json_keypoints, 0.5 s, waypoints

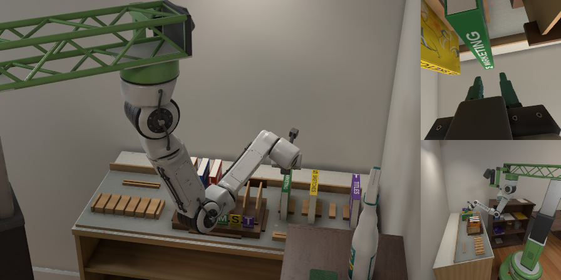R 888 216 169, 48 62 -63, -79 61 0, 35. Base. Camera -151 -1291 1260, 39 79 -48, 89 -45 0
{"arm": {"points": [831.2, 142.1, 244.2, 910.1, 199.6, 169.1, 866.7, 233.0, 169.1]}, "base": [0.0, 0.0, 0.000]}

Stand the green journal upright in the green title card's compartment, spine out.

{"arm": {"points": [864.8, 181.9, 228.2, 927.0, 218.3, 128.5, 883.6, 251.6, 128.6]}}
